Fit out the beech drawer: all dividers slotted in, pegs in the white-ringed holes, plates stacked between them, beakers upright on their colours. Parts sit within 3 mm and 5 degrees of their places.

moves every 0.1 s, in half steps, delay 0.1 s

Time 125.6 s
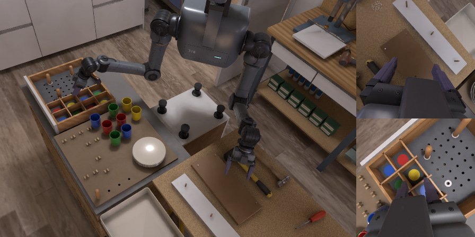C551 R389830545453588490482502598043e498804575 L604811413488587452403500524094e618802522

R536500394497478501500
R536500394499478504500
R536498394499478504500
R537500396497478501500e473496497
R537500394497478501500e470496490
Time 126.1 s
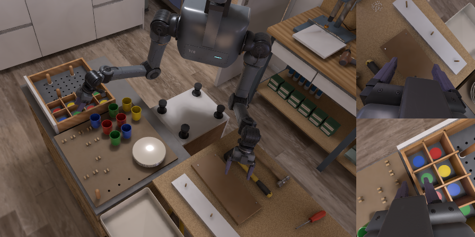C551 R399830516454587479462502592043e496804578 L604811413488587452403500524094e618802522

R537500394497478501500
R537498394497478501500
R537498394497480501500
R537500394499480502500
R539500395499478502500
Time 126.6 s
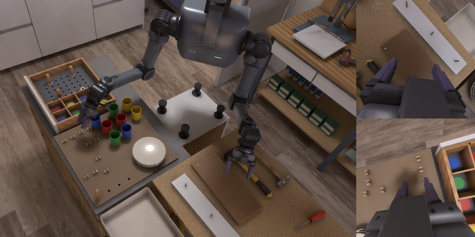C551 R410830487458585469444503583043e487802573 L604811413488587452403500524094e618802522

R539498395497478503500
R539498395497478503500
R539500397497478501500
R537500394497478501500
R539498395497478501500
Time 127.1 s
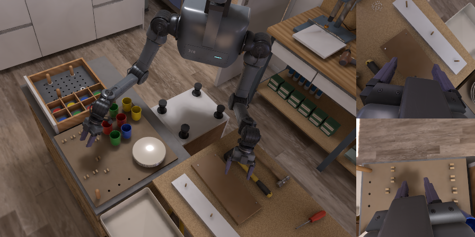C551 R420830458464584460428502570043e479799560 L604811413488587452403500524094e618802522

R539498395499478502500
R539500397499478502500
R539500397497478501500
R541498396497480501500
R541498396497480501500
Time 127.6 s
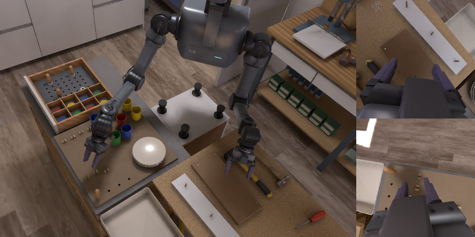C551 R430830429471583452416501553043e475792540 L604811413488587451403500524094e618802522

R537500401497480501500
R534504410499480502500
R527510431499484502500
R519516456497490501500
R510518478
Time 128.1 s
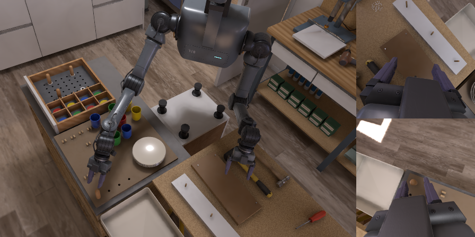C551 R440831403479582447407500538043e476779519 L604811413488587451403500524094e618802522

R504516493
R501510498
hold
hold
hold
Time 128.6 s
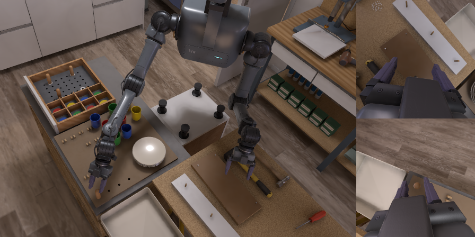C551 R441834400479582446407500536043e476776516 L604811413488587452403500524094e618802522

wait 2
R500512500
R500526500
R500544500502498501500
R501554498
R501548498
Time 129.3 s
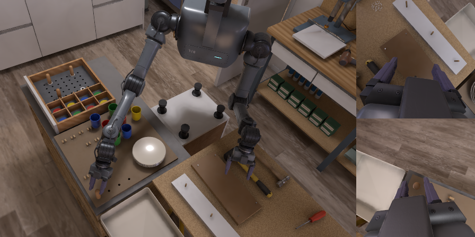C551 R441840400480582446406500535043e477774514 L604811413488587452403500524094e618802522

R500532500
R500516500
R500506500
hold
R500500500500500500460
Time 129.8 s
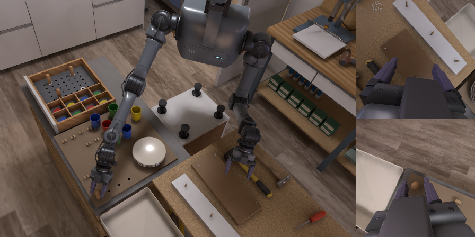C551 R441848400480582446406500535043e478770510 L604811413488587452403500524094e618802522

R500498500500500500460
R500500500500500500460
R500500500500500500460
hold
hold
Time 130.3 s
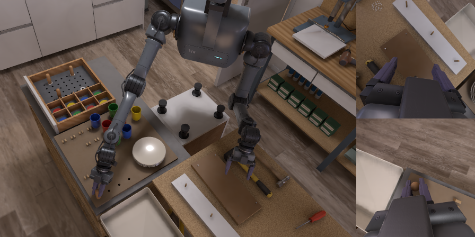C551 R441848400480582446406500535022e478770510 L604811413488587452403500524094e618802522

hold
hold
R500486500
R500470500
R500448500
R497428501
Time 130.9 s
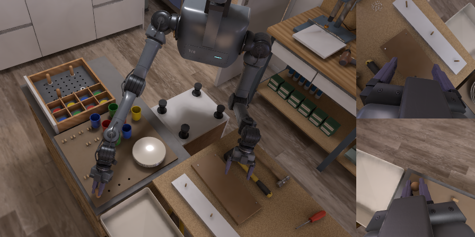C551 R441843400480582447406500535021e478773512 L604811413488587452403500524094e618802522

R496418507
R494420519500504500500
R485436544500510500500
R478456571500514500500
R471478592500518500500e490548575
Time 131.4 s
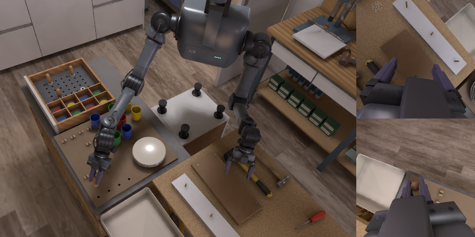C551 R439823407477582447408500540021e475780521 L604811413488587452403500524094e618802522

R469494599500522500500
R466500601501522498500
R468502603501522498500
R468504603500522500500
R468504603500522500500
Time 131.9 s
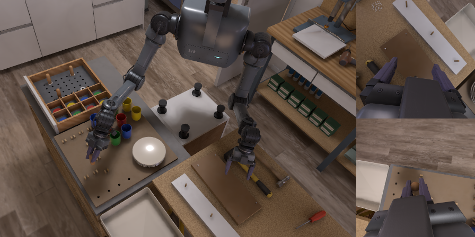C551 R431821435467582453418500557021e475793542 L604811413488587452403500524094e618802522

R468502603500522500500
R468502601502520501500
R468502603502522501500
R468502603500522500500
R468502603500522500500
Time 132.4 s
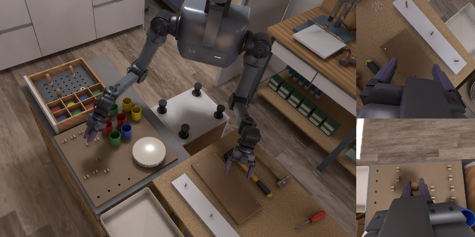C551 R422821463458582460431500573021e478799563 L604811413488587452403500524094e618802522

R470502602500522500500
R470500602500520500500
R468500603502520501500
R468500603502522501500
R468500603500522500500
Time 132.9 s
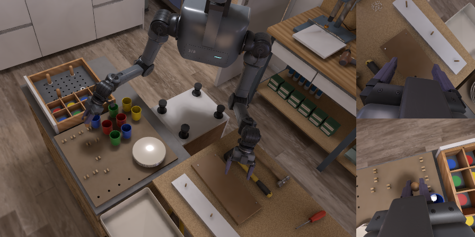C551 R414821492451582470447500585021e486801580 L604811413488587452403500524094e618802522

R469502604500522500500
R472502602500522500500
R469498604500522500500
R468498603502522501500
R470500602502522501500
